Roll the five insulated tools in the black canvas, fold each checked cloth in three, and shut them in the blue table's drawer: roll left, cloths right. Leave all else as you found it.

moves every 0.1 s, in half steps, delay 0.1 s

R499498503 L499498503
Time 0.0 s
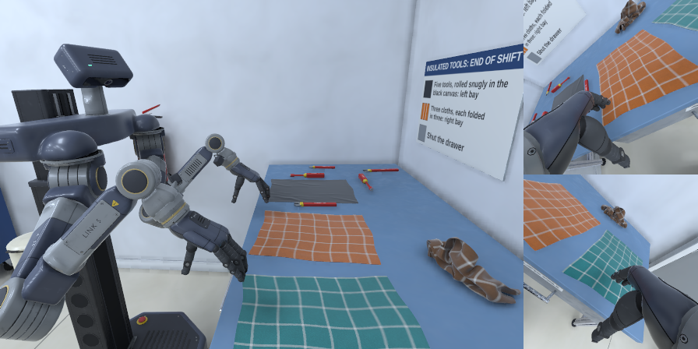C518 R471591373500600500600500498096t515488623i521606624m504606625r487607622l472604602e392590348 L485598482500600500400500502096t515512623i521394624m504394625r487393622l472396602e408598462

E510492
L498500501 E536473
E569447
E597426
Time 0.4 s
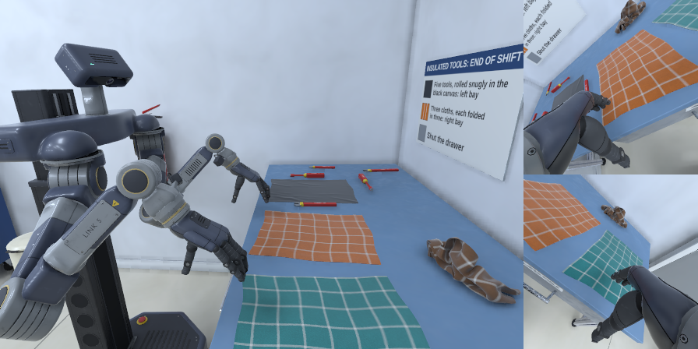C518 R472591373500600500600500498096t515488623i521606624m504606625r487607622l472604602e392590348 L485598482500600500400500502096t515512623i521394624m504394625r487393622l472396602e408598462

E610416
E603421
E577441
hold
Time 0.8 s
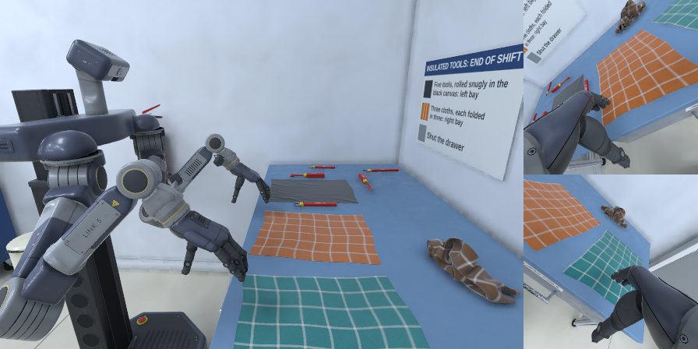C518 R472591373500600500600500498096t515488623i521606624m504606625r487607622l472604602e392590348 L485598482500600500400500502096t515512623i521394624m504394625r487393622l472396602e408598462

hold
hold
R498498501
hold
hold
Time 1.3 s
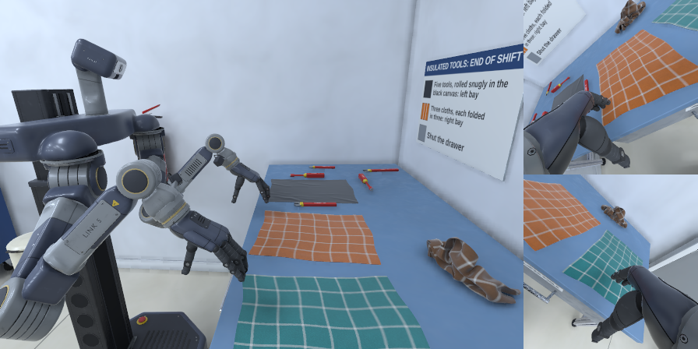C518 R471591373500600500600500498096t515488623i521606624m504606625r487607622l472604602e392590348 L485598482500600500400500502096t515512623i521394624m504394625r487393622l472396602e408598462

hold
R498496501 L497496503
R498486501e500488500 L497486503e500488500
R498472501e500474500 L499474502e500474500
R499460504e502462501 L499460502e502462501
R499450504e504454499 L498450501e505454497
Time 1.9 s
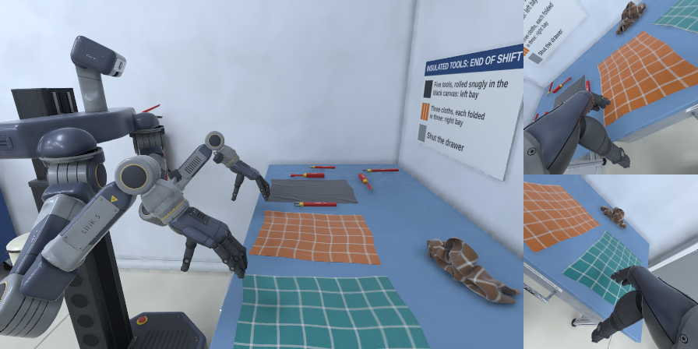C518 R471588373500600500600500498096t515488623i521606624m504606625r487607622l472604602e392587348 L485595482500600500400500502096t515512623i521394624m504394625r487393622l472396602e408595462

R498448501e505452497 L498448501e505452497
R498454501e502456499 L498456501e502456499
R499458502e500460500 L498460501e500460500
R499460502e500460500 L498460501e500460500
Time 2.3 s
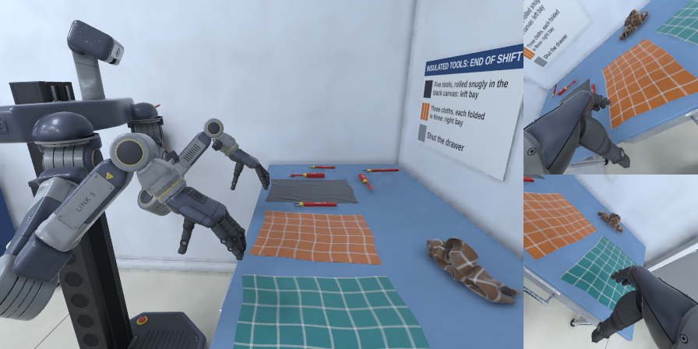C518 R471577373500600500600500498096t515488623i521606624m504606625r487607622l472604602e393577348 L485584482500600500400500502096t515512623i521394624m504394625r487393622l472396602e409585462

R497460503e500462500 L498460501e500460500
R497458503e502462501 L499458504e502460501
R498456501e502460501 L499458504e502458501
R499460502e499460502 L498460501e498460499
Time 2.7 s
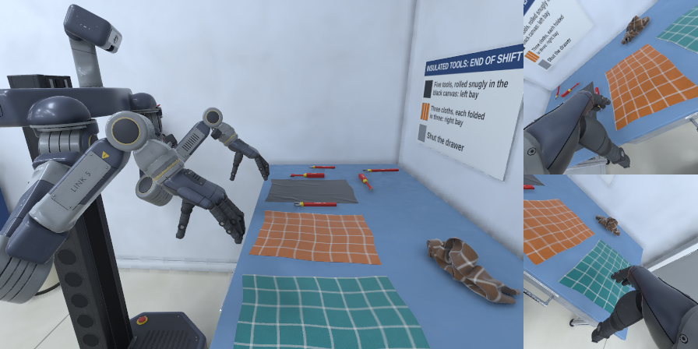C518 R471568373500600500600500498096t515488623i521606624m504606625r487607622l472604602e393568348 L485575482500600500400500502096t515512623i521394624m504394625r487393622l472396602e409577462

R498460501e500460500 L498460501e498460499
R498462501e498464501 L498464501e498464501
R497472503e494470505 L498474501e493470504
R497488503 L498488501
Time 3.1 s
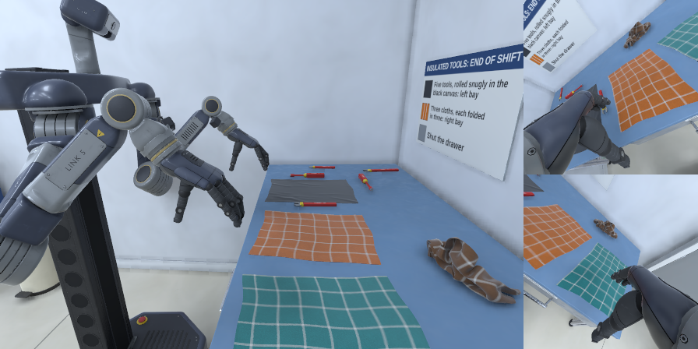C518 R471560373500600500600500498096t515488623i521606624m504606625r487607622l472604602e393560348 L485567482500600500400500502096t515512623i521394624m504394625r487393622l472396602e409568462

R498496501
hold
hold
hold
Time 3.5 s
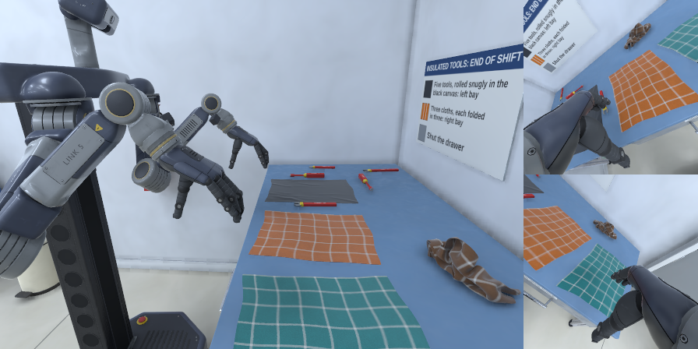C518 R471559373500600500600500498096t515488623i521606624m504606625r487607622l472604602e392558348 L485566482500600500400500502096t515512623i521394624m504394625r487393622l472396602e408566462

hold
B501503498
B504510493
B507519488
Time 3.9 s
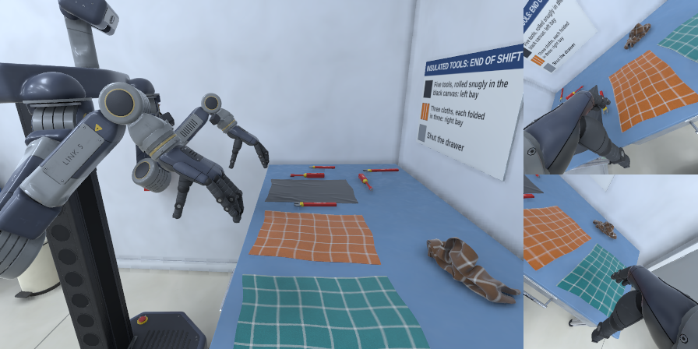C518 R471559373500600500600500498096t515488623i521606624m504606625r487607622l472604602e392558349 L485565482500600500400500503096t515512623i521394624m504394625r487393622l472396602e408566463

B510526483
L501500511 B513533478
B516540473
B518546469
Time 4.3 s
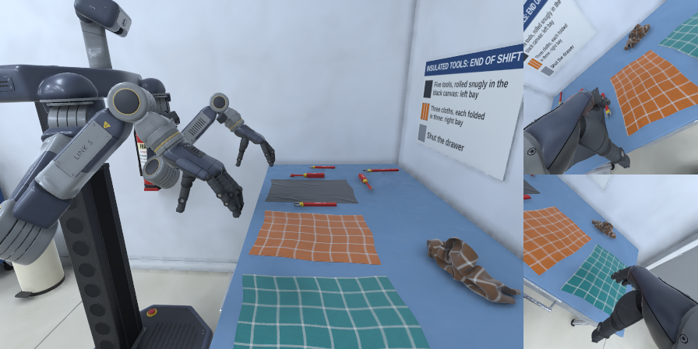C518 R471558380500600500600500492096t515488623i521606624m504606625r487607622l472604602e391558358 L492565488500600500400500508096t515512623i521394624m504394625r487393622l472396602e413566471

B520550466
B522555463
B524559460
B525561458
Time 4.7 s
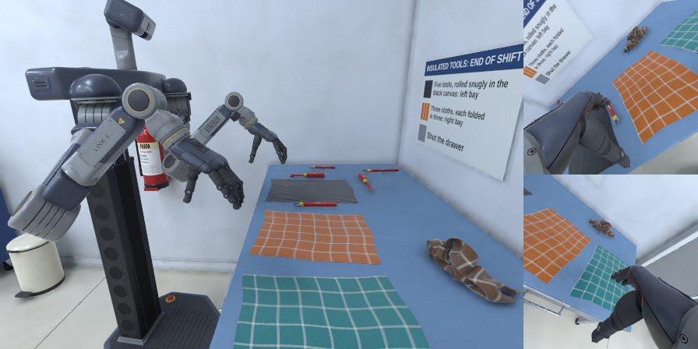C518 R471559391500600500598500481096t515488623i521606624m504606625r487607622l472604602e389558377 L503565496500600500402500519096t515512623i521394624m504394625r487393622l472396602e423566488

B525563457
B526564457
R498498502 B526564457
B526563457
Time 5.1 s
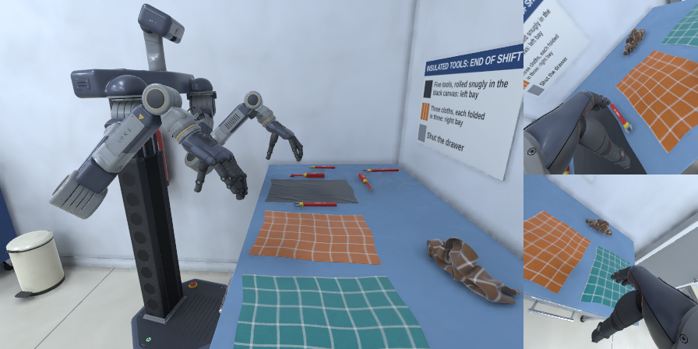C518 R473558406500600500595500468096t515488623i521606624m504606625r487607622l472604602e390558402 L519565505500600500405500532096t515512623i521394624m504394625r487393622l472396602e438566507

B525562459
B524559461
B522554463
B520549466
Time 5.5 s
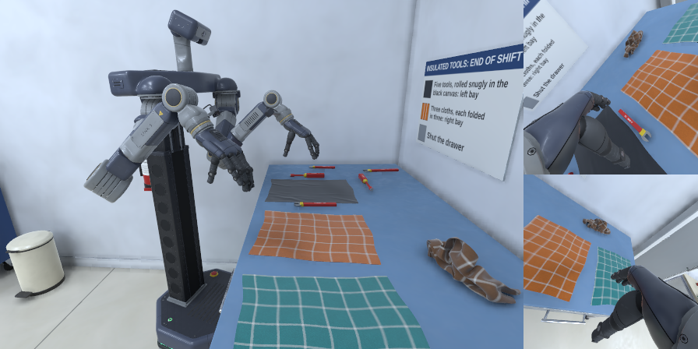C518 R477558419500600500590500457096t515488623i521606624m504606625r487607622l472604602e394558426 L535565512500600500410500543096t515512623i521394624m504394625r487393622l472396602e455566524

B517544470
B515539474
B512532478
B510525483
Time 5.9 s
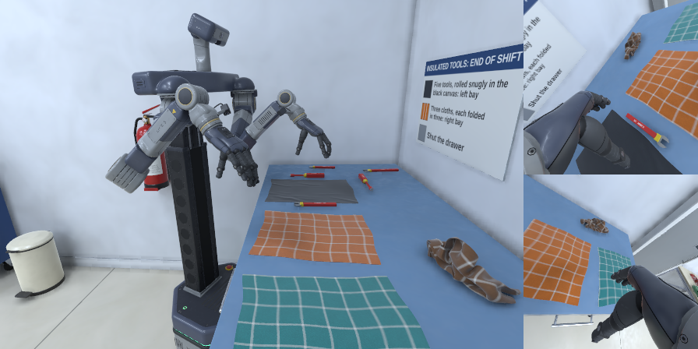C518 R481558428500600500586500449096t515488623i521606624m504606625r487607622l472604602e399558444 L547565515500600500414500551096t515512623i521394624m504394625r487393622l472396602e469566535

B507517489
B503509494
hold
hold
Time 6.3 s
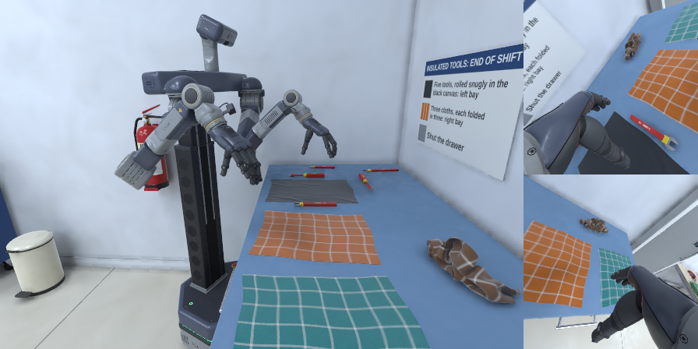C518 R482558431500600500584501446096t515488623i521606624m504606625r487607622l472604602e401558450 L551566516500600500416500554096t515512623i521394624m504394625r487393622l472396602e475566539

hold
hold
hold
hold
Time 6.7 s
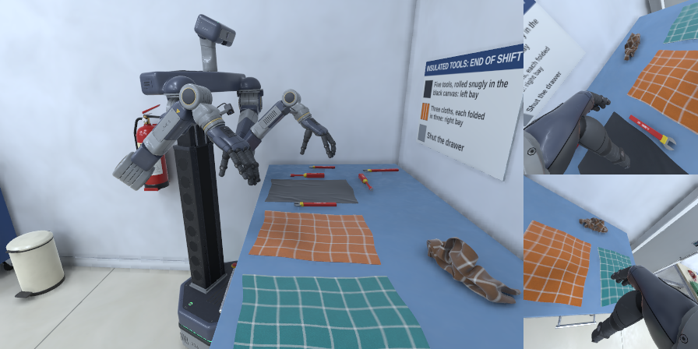C518 R482558430500600501584500446096t515488623i521606624m504606625r487607622l472604602e401558450 L550565516500600500416500554096t515512623i521394624m504394625r487393622l472396602e475566539

hold
hold
E501501
E515516
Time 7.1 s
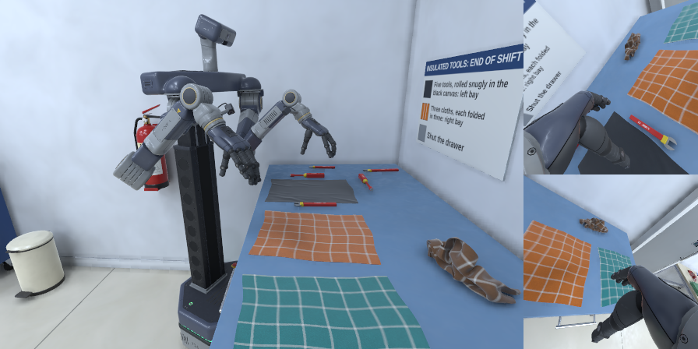C518 R482558430500600500584500446096t515488623i521606624m504606625r487607622l472604602e401558450 L550565516500600500416500554096t515512623i521394624m504394625r487393622l472396602e475566539

E539543
E562567
E568575
E554559
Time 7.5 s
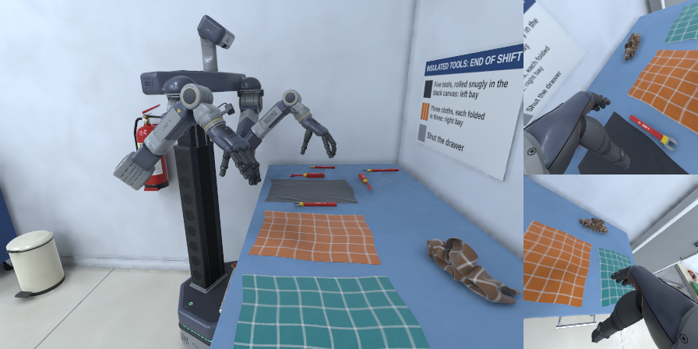C518 R482558430500600500584500446096t515488623i521606624m504606625r487607622l472604602e401558450 L550565516500600500416500554096t515512623i521394624m504394625r487393622l472396602e475566539

hold
hold
hold
hold
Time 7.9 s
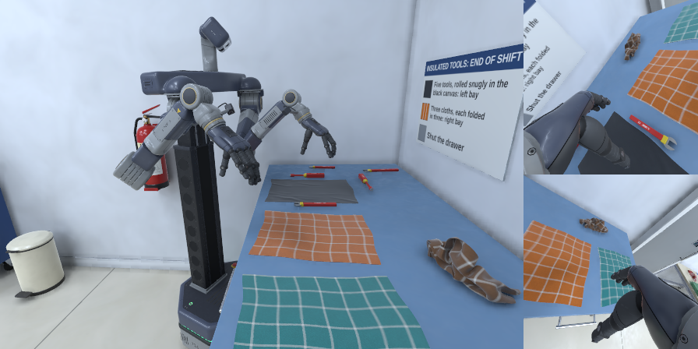C518 R482558430500600500584500446096t515488623i521606624m504606625r487607622l472604602e401558450 L550565516500600500416500554096t515512623i521394624m504394625r487393622l472396602e475566539

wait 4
Li501500500r500511501l500502501
Li502500500m501500500r500542494l502524507
Li502500500m502500500r502563467l506554496
Lr503548448l507560467
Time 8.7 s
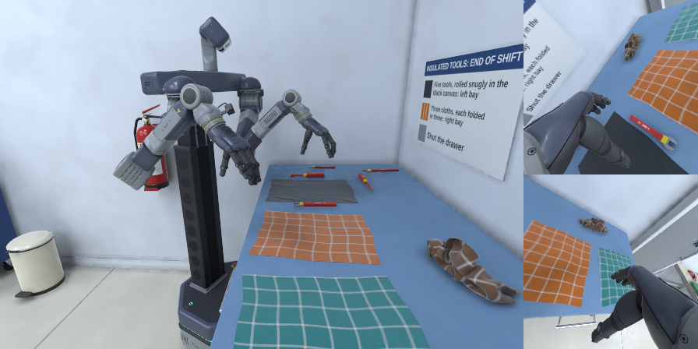C518 R482558430500600500584500446096t515488623i521606624m504606625r487607622l472604602e401558450 L550565516500600500416500554096t515512623i522395624m504394625r487412622l472404606e475566539

Ll504536455
Ll501509467
Ll500499488
Lr500500495l501499495
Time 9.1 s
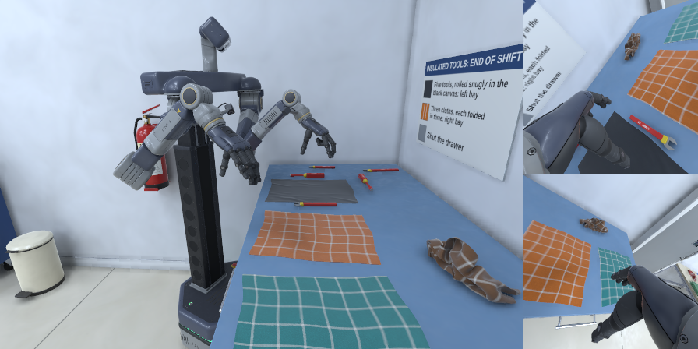C518 R482558430500600500584500446096t515488623i521606624m504606625r487607622l472604602e401558450 L550565516500600500416500554096t515512623i523394624m506394625r490460571l478462565e475566539

L504500508500498500500l501499496
L509502517500494500500t500499500i500501500m500501500
L517506527498486500500t500497501i500503501m500502500l500500499
L524510537496480500500t500499500m500501500
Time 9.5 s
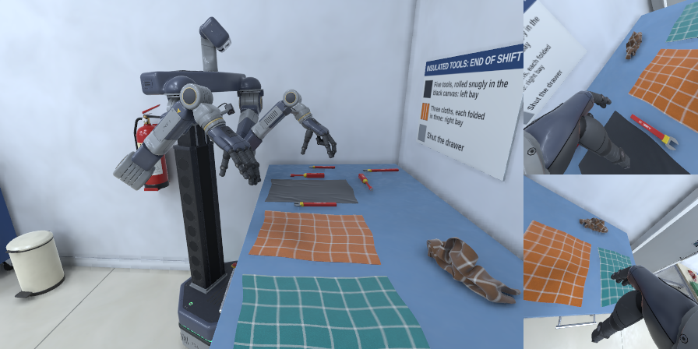C518 R482558430500600500584500446096t515488623i521606624m504606625r487607622l472604602e401558450 L551566517500600500415500552096t515512623i523395624m506394625r490460566l479461560e475566539

L533512548496476498500t500497501m500503500
L541514558498470498500i500502500m500501500
L543516562498468498500t500496501i500502500m500501500
L543516562496468498500t500490502i500505501m500504500r500499498l500500499e516504503
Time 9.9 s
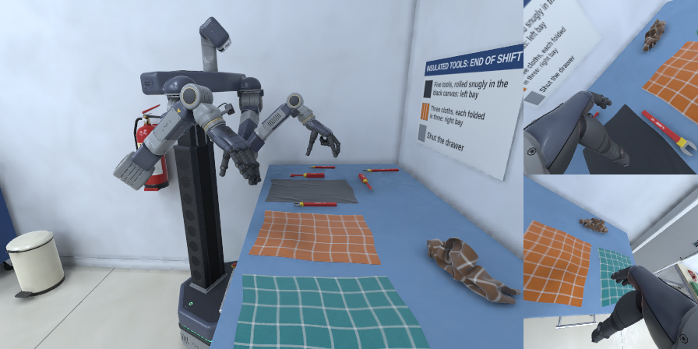C518 R482558430500600500584500446096t515488623i521606624m504606625r487607622l472604602e401558450 L559568527501600498407501535096t515509624i523398625m506397625r490460566l479461559e478569541

L545516562496468498500t500498500i501501500m500501500r500499500l501500500
L545516562496466500500t500491502i500506501m500506501r500500499l500500499
L543516562498466500500t500501499i500502500m500504500r500500501l500500501
L543516562498468498500t500495500i500502500l500499500
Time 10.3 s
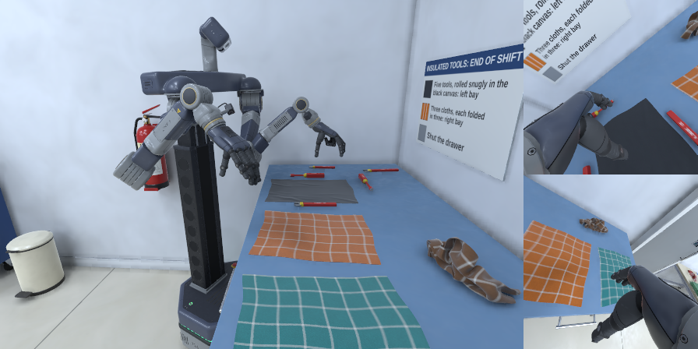C518 R482558430500600500584500446096t515488623i521606624m504606625r487607622l472604602e401558450 L569572540502600496401503511086t515502626i524402626m506400626r490459565l479461559e483570542

L543516562496468498500t500488501i500505501m500506500r500500498l500499498
L543516562496468498500t500502499i500500499m501500500r500500501l500500501e526498499
L543516562498468498500t500498500i500502500m500504500r499500500l500501500e528496499
L543516562498468498500t500506498i500499499r500500501l500501501e530496500
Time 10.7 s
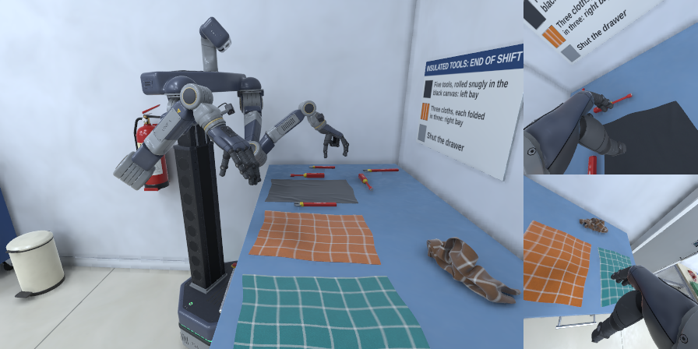C518 R482558430500600500584500446096t515488623i521606624m504606625r487607622l472604602e401558450 L578576553504600494401503486073t515494626i523407626m506406626r490460565l479460558e489570542

L545516562496466498500t500501499i500503500m500504500
L545516562496466498500t500500499m500503500
L543516562498468498500t500497500i500504500m500503500
L543516562498468498500t500495500i500502500m500503500
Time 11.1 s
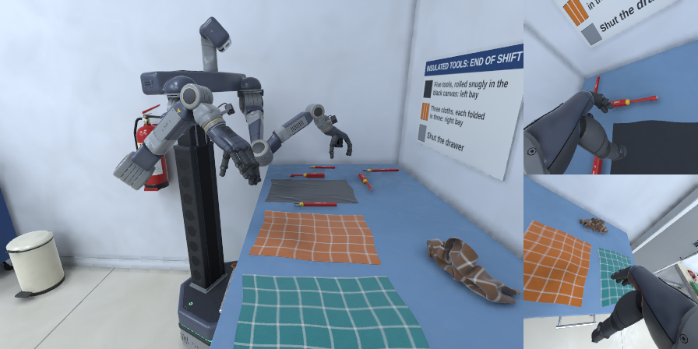C518 R482558430500600500584500446096t515488623i521606624m504606625r487607622l472604602e401558450 L589580566507600493408504461074t515498625i523408626m506409625r490460566l478461559e497569542

L543516562496468498500t500486500i500506500m500507499r500500498l501499498
L543516560496468498500t500499500i501500500m500501500r500500501l501500500
L543516560498468498500t500492500i500505500m500505500r500500499l500500499e544486504
L543516562498466498500t500502500i500503500m500502501r500500501l500500501e546484506
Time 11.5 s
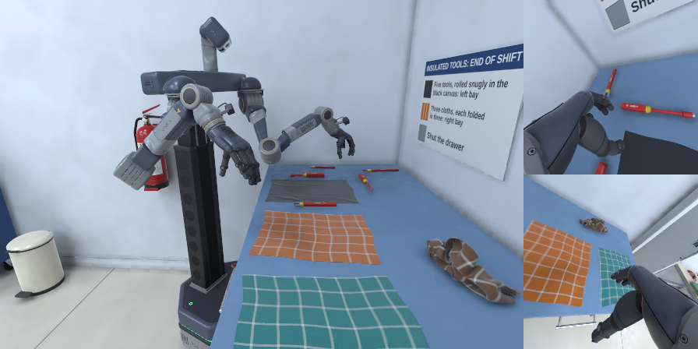C518 R482558430500600500584500446096t515488623i521606624m504606625r487607622l472604602e401558450 L598583579509599493420503440060t515488625i524413626m506415625r490460565l479461558e506567544

L543516562496466498500t500500499m500503500e549484513
L543516562496468498500t500498500m500502500e551486517
L543516562498468498500t500489499i500504500m500505499r500500498l500500499e551484521
L543516560498468498500t500498500i500501500m500501500r499500500l500500501e553484525
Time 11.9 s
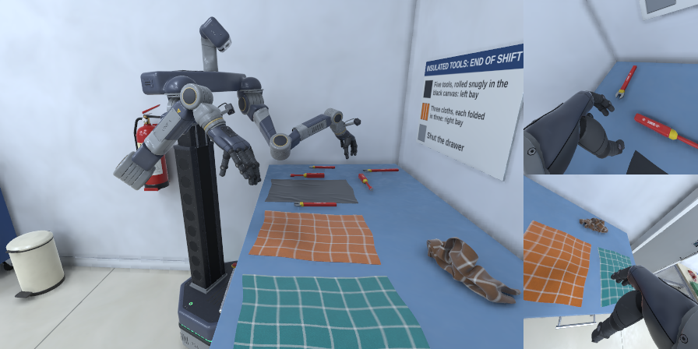C518 R482558430500600500584500446096t515488623i521606624m504606625r487607622l472604602e401558450 L608587593512599493438502422057t515488624i524416626m506417625r490460566l479461559e518563546

L543516560498468496500t500491499i500506499m500506499r500500499l500500499e555482529
L543516562498468498500t500502500i500500499m500501500r500500501l500500501
L539514556496470498500t500501500i500501500r500500501
L533512548496474498500i500500501m500500501
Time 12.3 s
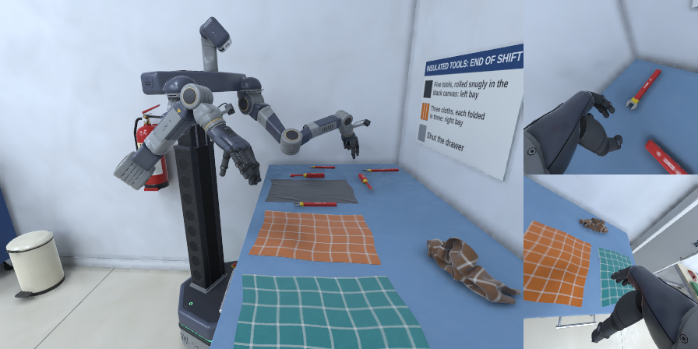C518 R482558430500600500584500446096t515488623i521606624m504606625r487607622l472604602e401558450 L618591606515599495459501409044t515480624i524421625m506423625r490460565l479461559e530559552

L526508537498480498500t500498500i500502500m500501500
L517506527500486498500t500493499i500504499m500503499r500500499l500500499
L507502514500492498500t500498500i500501500m500501500r500500501l501500500
L502500506t500503500i500501500r500500501
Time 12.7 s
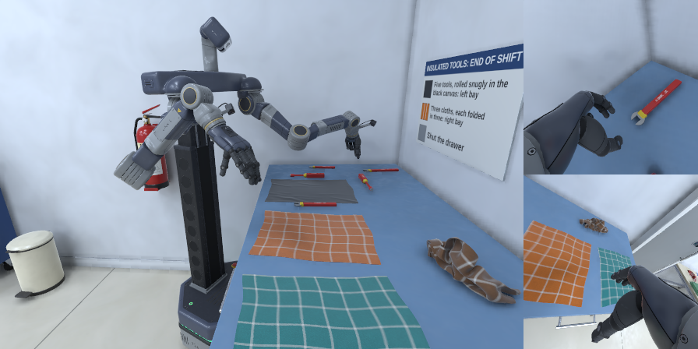C518 R482558430500600500584500446096t515488623i521606624m504606625r487607622l472604602e401558450 L625593614517599495474500403043t515480624i524422625m506423625r490460566l478461560e538556559

Lt500505501
Li500501500
hold
hold
hold
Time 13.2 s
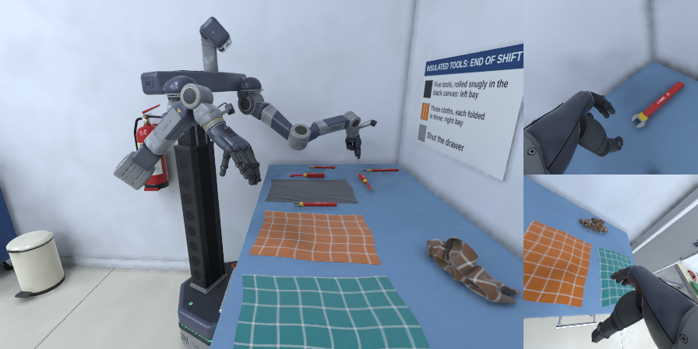C518 R482558430500600500584500446096t515488623i521606624m504606625r487607622l472604602e401558450 L625593615517598496475500403045t515483625i524423625m506423625r490460567l479461560e538556560

L498498502
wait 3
L506500502
L514500503i500501500
L526498503500498500500
L536498502t500499500i501500500
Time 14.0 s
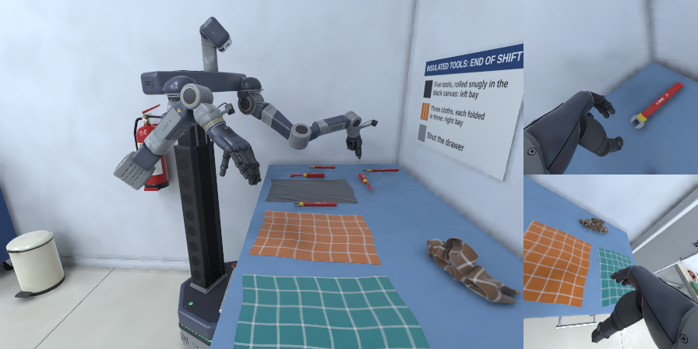C518 R482558430500600500584500446096t515488623i521606624m504606625r487607622l472604602e401558450 L627593615517598496475500403045t515483625i524423625m506423625r490460567l479461560e539555561

L546498502500498498500i500501500m500501500
L554498503498498498500
L556496505498498498500
L554498505500498498500
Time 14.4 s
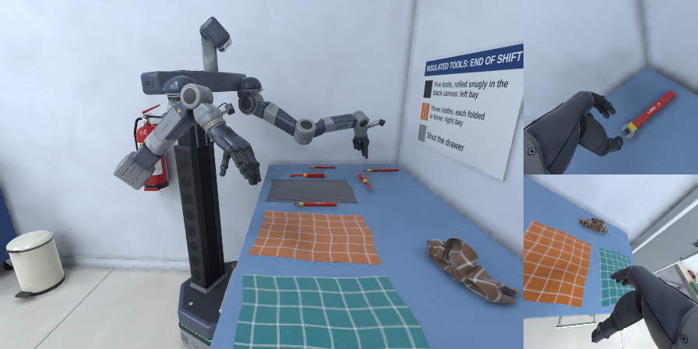C518 R482558430500600500584500446096t515488623i521606624m504606625r487607622l472604602e401558450 L637593615517598496477500403044t515483625i524424625m506424625r490460567l479461560e546550567

L548498503500498498500
L540498502t500498500
L530498502t500499500m500501500
L518498501
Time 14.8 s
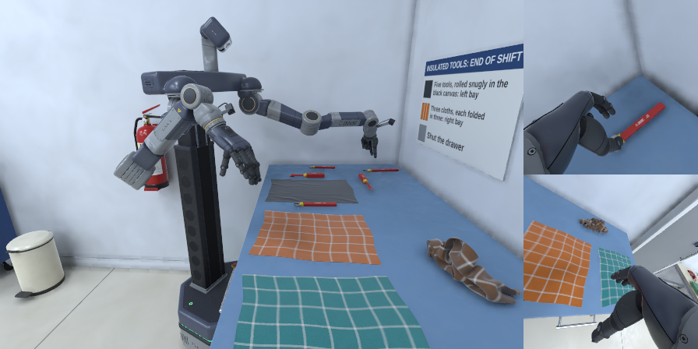C518 R482558430500600500584500446096t515488623i521606624m504606625r487607622l472604602e401558450 L648593616518598496478500402043t515482625i524425625m506424625r490460567l479461560e554542579

hold
L500498500
hold
L496498502500498500500
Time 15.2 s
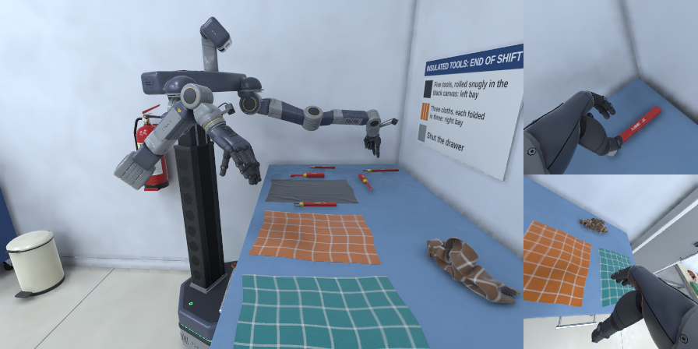C518 R482558431500600500584500446096t515488623i521606624m504606625r487607622l472604602e401558450 L651593616518598496478500402042t515482625i524425625m506425625r490460567l479461560e556538585

L496498502
hold
hold
hold
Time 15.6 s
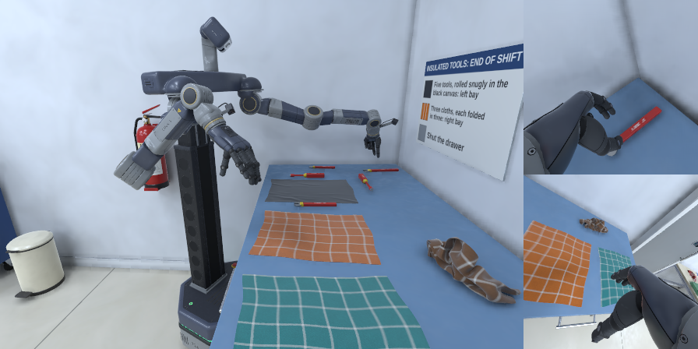C518 R482558430500600500584500446096t515488623i521606624m504606625r487607622l472604602e401558450 L651593616518598496479500402042t515482625i524425625m506425625r490460567l479461560e556538585

hold
L496498500
hold
L494498500
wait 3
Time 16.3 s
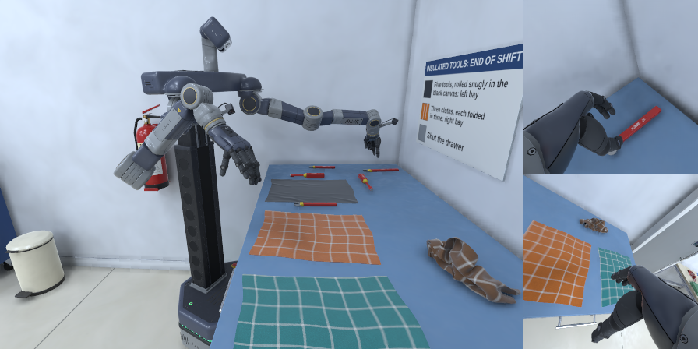C518 R482558430500600500584500446096t515488623i521606624m504606625r487607622l472604602e401558450 L650593615518598496479500402042t515482625i524425625m506425625r490460567l479461560e556538584

R498504502 L498502502
R498516502e502516498 L498516502e500516498
R498532502e502534496 L496532502e500536494
R500544500e504546498 L496544500e500546498
R500550500e502548502 L498548502e500544504
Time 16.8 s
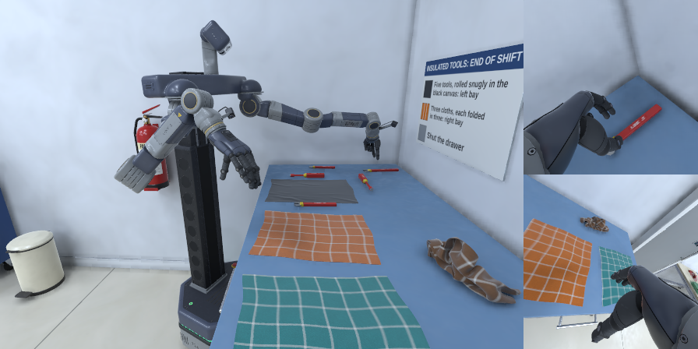C518 R482563431500600500584500446096t515488623i521606624m504606625r487607622l472604602e401562450 L650597616518598496479500402042t515482625i524425625m506425625r490460567l479461560e556542584

R498552502e500550504 L498552502e500546506
R496546502e502546502 L496546502e500546504
R498534500e504536494 L496532502e500540498
R498516500e504518494 L498514500e500522498
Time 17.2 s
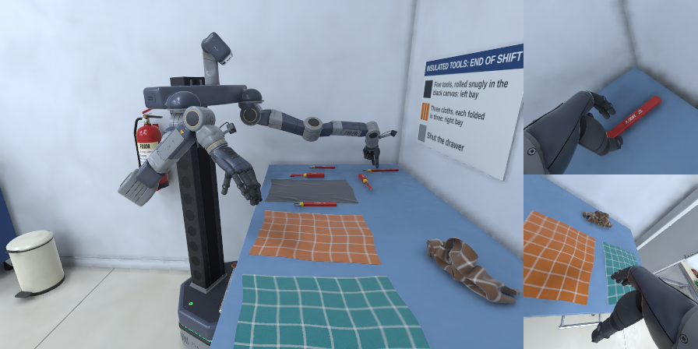C518 R482574431500600500584500446096t515488623i521606624m504606625r487607622l472604602e401573451 L650608616518598496479500402042t515482625i524425625m506425625r490460567l479461560e556553584

hold
hold
hold
hold
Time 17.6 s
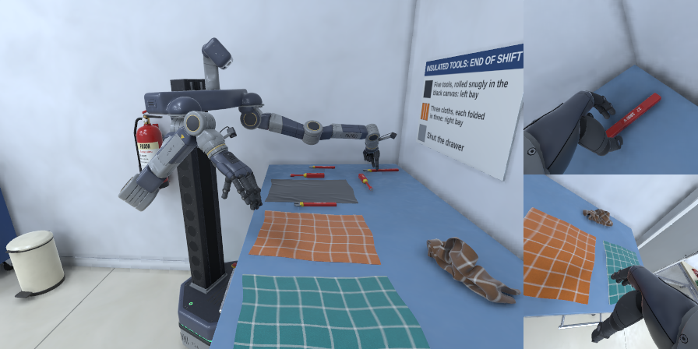C518 R482576430500600500584500446096t515488623i521606624m504606625r487607622l472604602e401575450 L651610615518598496479500402042t515482625i524425625m506425625r490460567l479461560e556556584

L498506500t500499500i500501500m500501500
L498510500i500499500m501500500
L496508500t500494499i500502500m500502500r500500499l500500499
L496510498500502498500t500498500i500503500m500502500l499500500
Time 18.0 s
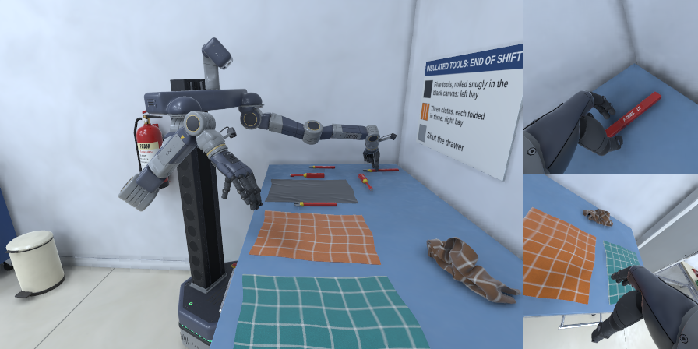C518 R482576430500600500584500446096t515488623i521606624m504606625r487607622l472604602e401575450 L651611615518598496479500402041t515481625i524425625m506425625r490460567l479461560e556555585

L498510498t500494499m500503499l500500499
L496510498t500501500m500501500l500500501
Ll501500500
hold
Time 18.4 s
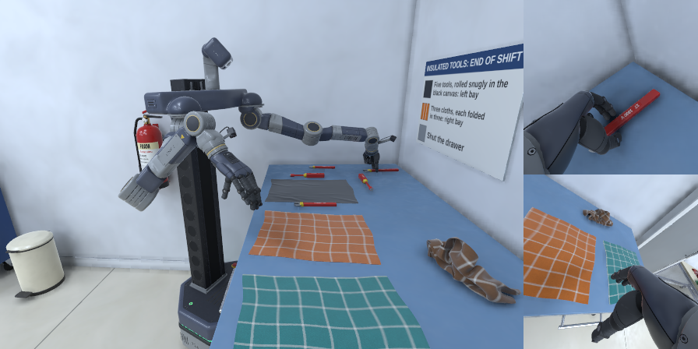C518 R482576430500600500584500446096t515488623i521606624m504606625r487607622l472604602e401575450 L651614615519598496478500402034t515476624i524428625m506428625r490460566l479461559e556557585

hold
hold
Lt500496500i500504500m500504500
hold
Lt500496500i500504500m500504500
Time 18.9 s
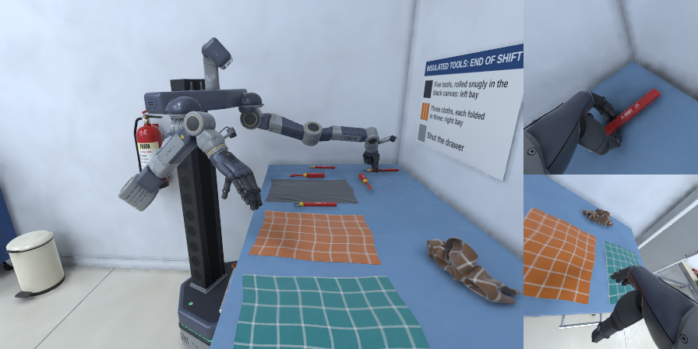C518 R482576430500600500584500446096t515488623i521606624m504606625r487607622l472604602e401575450 L651614615519598496478500402032t515477624i524430625m506430625r490460566l479461559e556557585

Lt500496500i500504500m500504500
L498500500i500504500m500504500
Lt500497500i500505500m500504500
Lt500496500i500499500m500504500
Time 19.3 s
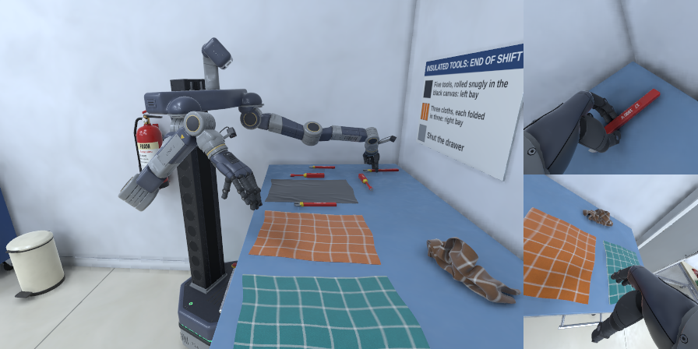C518 R482576430500600500584500446096t515488623i521606624m504606625r487607622l472604602e401575450 L651614615519598496478500402023t515472624i524435625m506435625r490460566l479461559e556557585

Li500498500m500504501
Lt500499500m500504501
Lt500502500m500504500
Lt500499500i500501500m500501500
Lt501488497i499506499m500505498r500500499l500500499
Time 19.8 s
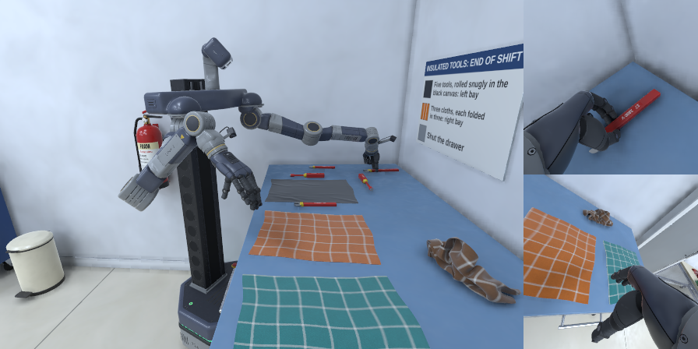C518 R482576430500600500584500446096t515488623i521606624m504606625r487607622l472604602e401575450 L651613615519598496478500402020t515471624i524433625m506439626r490460566l479461559e556557585

Lt502476492i499512497m499510495r500500497l500500497
Lt503470488i498514495m499514493
Lr500500497l501500497
Lt501479492i499510497m499511495r500500497
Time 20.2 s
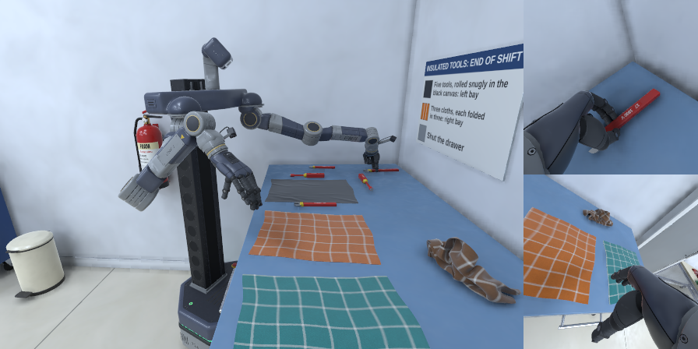C518 R482576430500600500584500446096t515488623i521606624m504606625r487607622l472604602e401575450 L651614615519598496478500402014t516467624i523437625m506440625r490460563l479461557e556557585

Lt501481493i499509497l501499498
Lr500500497l500500498
Lt501480493m500510496l500500498
Lr500499497l500500498
